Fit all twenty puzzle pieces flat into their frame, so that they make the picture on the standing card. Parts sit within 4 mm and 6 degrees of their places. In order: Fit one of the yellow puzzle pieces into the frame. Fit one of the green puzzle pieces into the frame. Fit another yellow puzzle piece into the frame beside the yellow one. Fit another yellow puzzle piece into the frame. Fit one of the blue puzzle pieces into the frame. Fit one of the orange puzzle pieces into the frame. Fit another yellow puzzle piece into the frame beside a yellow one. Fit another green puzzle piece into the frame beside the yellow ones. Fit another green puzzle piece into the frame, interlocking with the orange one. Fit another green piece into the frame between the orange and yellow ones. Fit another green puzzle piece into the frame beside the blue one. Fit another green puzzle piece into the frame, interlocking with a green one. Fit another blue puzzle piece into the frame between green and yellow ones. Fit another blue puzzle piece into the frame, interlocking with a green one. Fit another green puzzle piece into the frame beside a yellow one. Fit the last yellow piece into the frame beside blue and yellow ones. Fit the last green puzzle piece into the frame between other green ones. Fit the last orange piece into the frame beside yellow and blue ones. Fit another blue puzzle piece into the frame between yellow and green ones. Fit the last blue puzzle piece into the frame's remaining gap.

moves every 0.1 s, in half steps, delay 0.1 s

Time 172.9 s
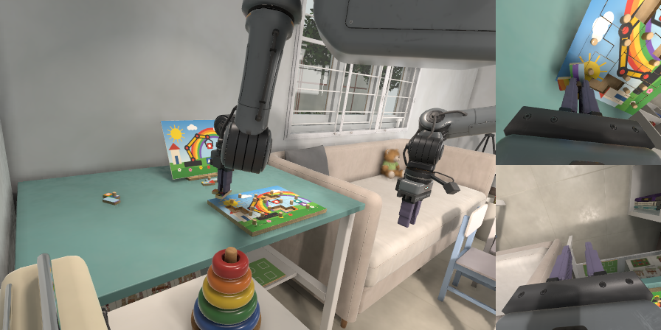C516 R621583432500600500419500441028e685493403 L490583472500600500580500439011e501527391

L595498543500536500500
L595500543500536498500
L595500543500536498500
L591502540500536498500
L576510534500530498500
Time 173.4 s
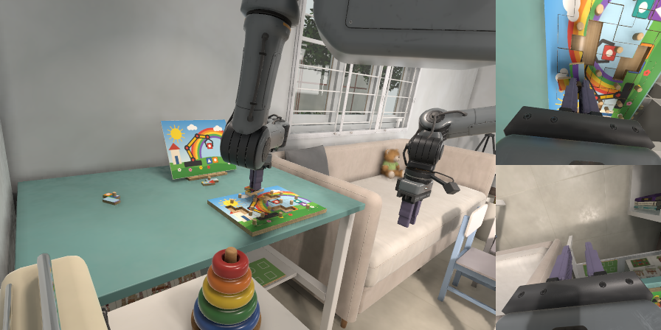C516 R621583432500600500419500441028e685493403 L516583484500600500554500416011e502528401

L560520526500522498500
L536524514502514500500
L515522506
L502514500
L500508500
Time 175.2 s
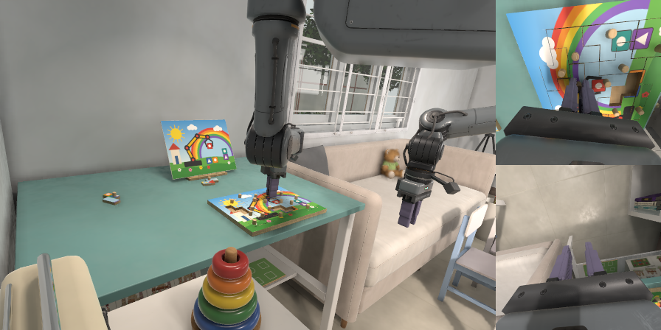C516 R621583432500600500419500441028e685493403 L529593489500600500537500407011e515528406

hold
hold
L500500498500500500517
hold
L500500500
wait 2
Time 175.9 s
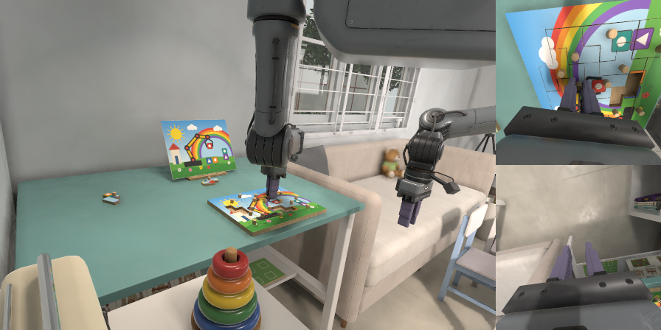C516 R621583432500600500419500441028e685493403 L529593489500600500538500407021e515528406

hold
L500496500
L500488500
L493476504500498500500
L478466513500496502500
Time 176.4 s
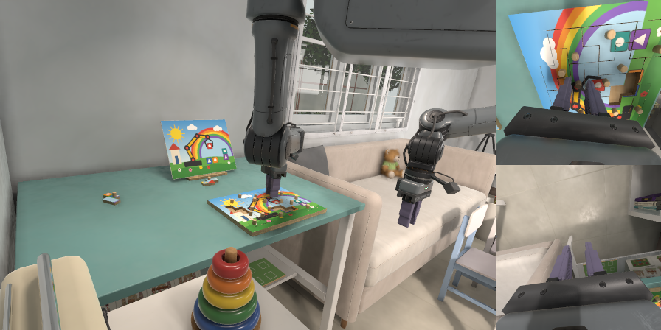C516 R621583432500600500419500441028e685493403 L529591489500600500538500407028e514528406

L457466527497494503500
L437476541497490503500
L423486550497486505500
L414494554496486507500
L408498559496486507500
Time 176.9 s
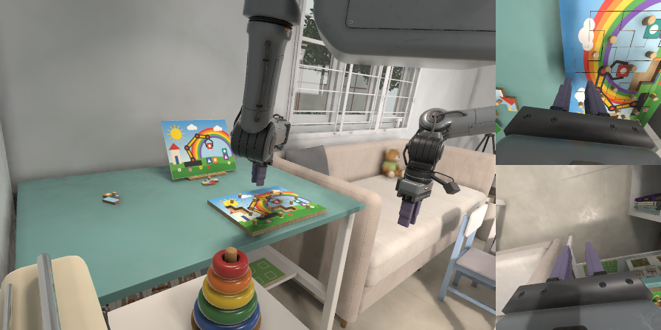C516 R621583432500600500419500441028e685493403 L514584499496600498546500411028e506527415

L408498559496484507500
L408498559496484507500
L406498558496484507500
L408498559497484505500
L408498559497484505500
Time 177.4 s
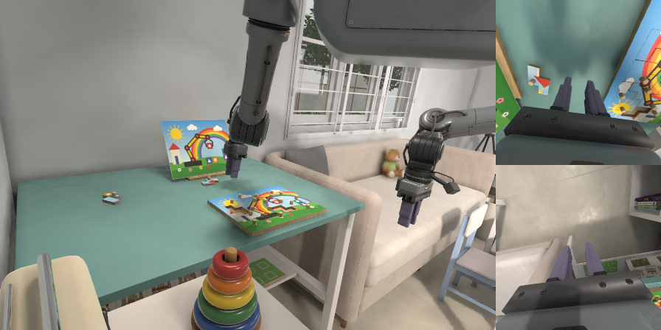C516 R621583432500600500419500441028e685493403 L488584515491599492559499419028e503522433

L413504556496486507500
L421512549498488508500
L440520537499490506500
L464526520
L485522511500498502500
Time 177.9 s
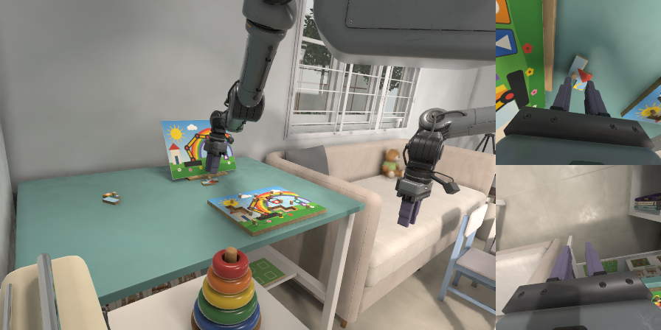C516 R621583432500600500419500441028e685493403 L468587528487598488568499427028e500509454

L495514503
hold
hold
hold
hold
L500514500500500500472
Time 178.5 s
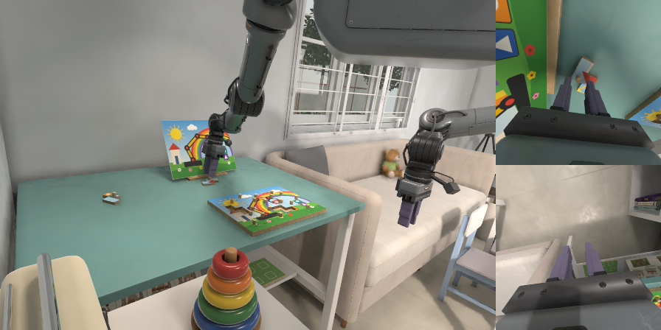C516 R621583432500600500419500441028e685493403 L466590529487598488568500427028e500506457

L500526500
L500522500
L498510500
L498504500
hold
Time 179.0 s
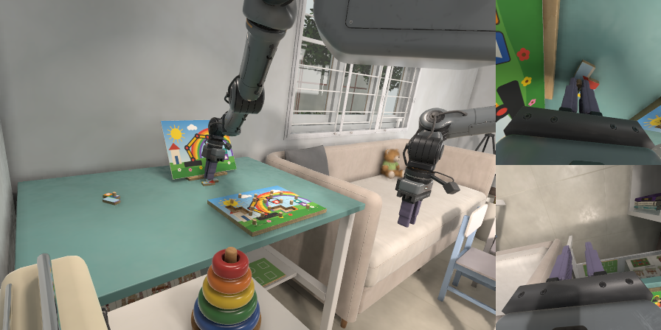C516 R621583432500600500419500441028e685493403 L466594529487598488568500427011e500504459

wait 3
L500496498
L500484498
L501466496500502500500e496524472
L505454487500508500500
L517458461500522500500
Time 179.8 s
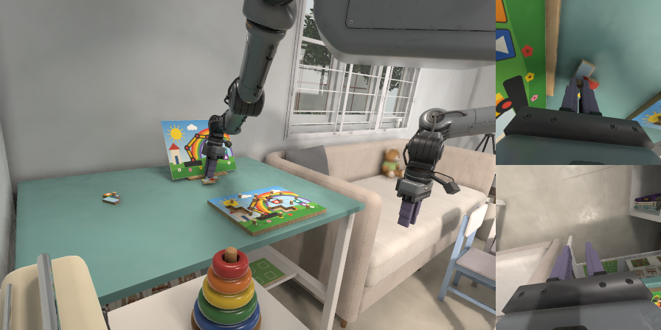C516 R621583432500600500419500441028e685493403 L466590528487598488568500427010e499507456

L533468436500536500500
L544486416498548500500
L549498407498554500500
L549500405498556500500
L549502405498556500500
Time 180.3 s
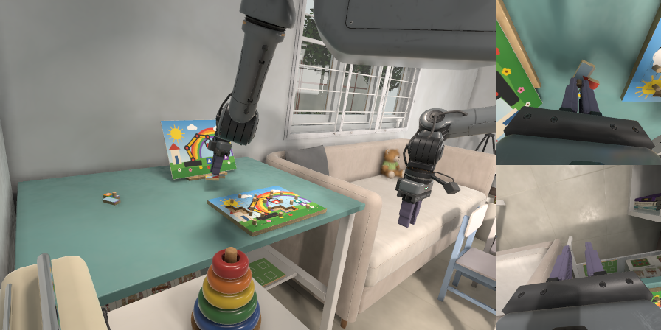C516 R621583432500600500419500441028e685493403 L475583511483598494538501408010e495522428

L549502405498556500500
L549502405498558500500
L549502405498558500500
L549502407500556500500
L548502409500554498500
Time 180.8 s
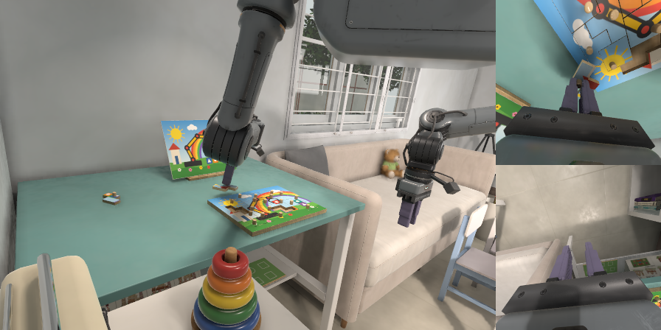C516 R621583432500600500419500441028e685493403 L489583485482598503485500401010e492526396

L548504410499554498500
L541512423498546500500
L533520440500536500500
L518524465500522500500
L509524486
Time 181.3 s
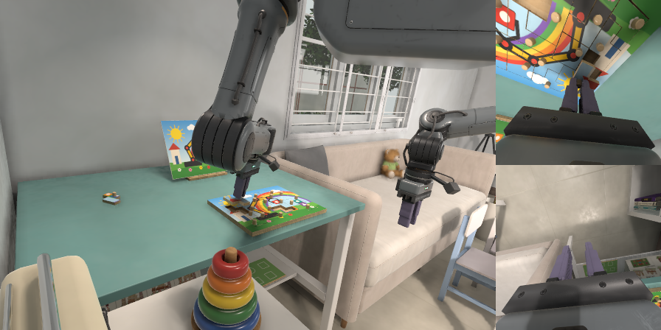C516 R621583432500600500419500441028e685493403 L500585463485598510443500418010e492520371

L503516497500502500500
L500506500
hold
L500502500
hold
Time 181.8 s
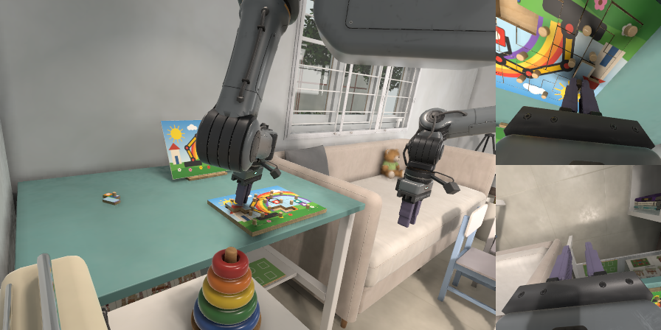C516 R621583432500600500419500441028e685493403 L501589461486598511439500421010e494520369

hold
hold
L500502500
L500506500
L500512500
L500514500
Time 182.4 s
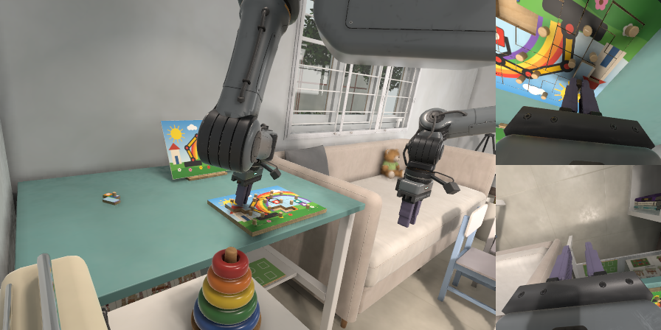C516 R621583432500600500419500441028e685493403 L501590461486598511439500421010e494520369

L500512500
L498508500
L498504500
hold
hold
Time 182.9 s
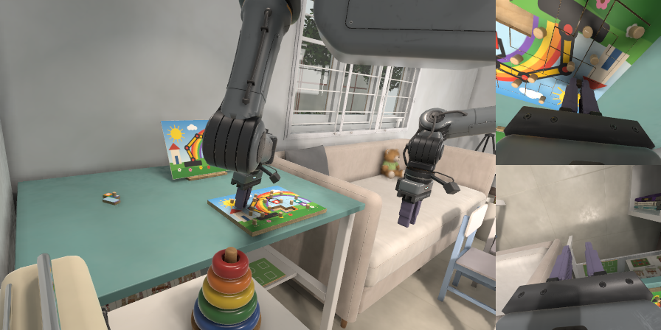C516 R621583432500600500419500441028e685493403 L501592461486598511439500421010e496520369

L500500500500500500518
hold
hold
hold
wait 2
L500496500
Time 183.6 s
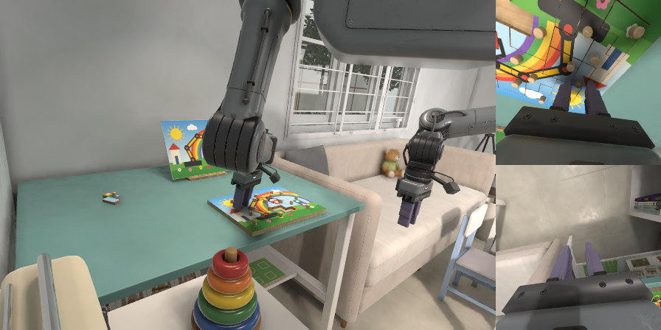C516 R621583432500600500419500441028e685493403 L501592461486598511439500421028e496520369

L500488500
L491478502500498500500
L477466503500492500500
L454466504500484500500
L429476506500478500500
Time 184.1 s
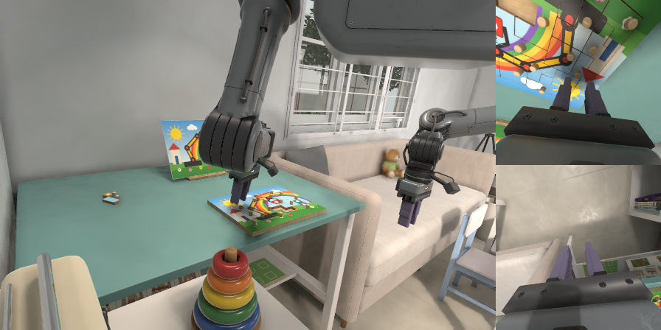C516 R621583432500600500419500441028e685493403 L498586461485598510443500418028e495520368

L412488508500472500500
L401494510500468500500
L395498510500466502500
L391500509500466502500
L391500509500466500500
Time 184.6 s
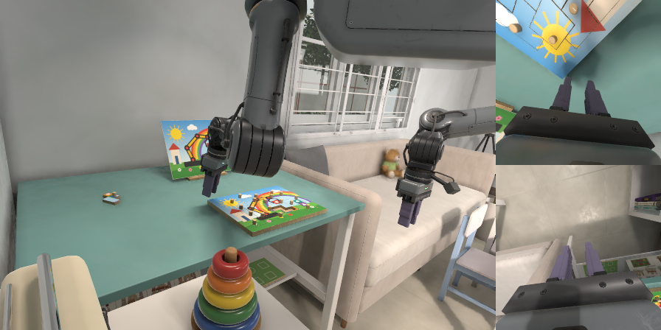C516 R621583432500600500419500441028e685493403 L472584464483598506468500405028e506523374

L393500510500466500500
L393500510500466502500
L389498511500464502500
L391498509500464502500
L393498510500466502500
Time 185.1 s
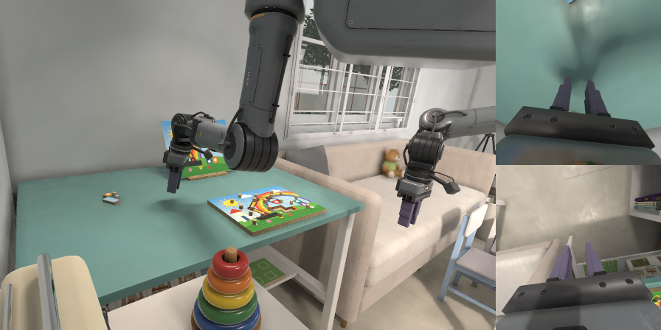C516 R621583432500600500419500441028e685493403 L442584466483599500501500400028e504527391

L393500510500466502500
L391500509500466500500
L393498510500466500500
L393498510500466502500
L400504507500468502500
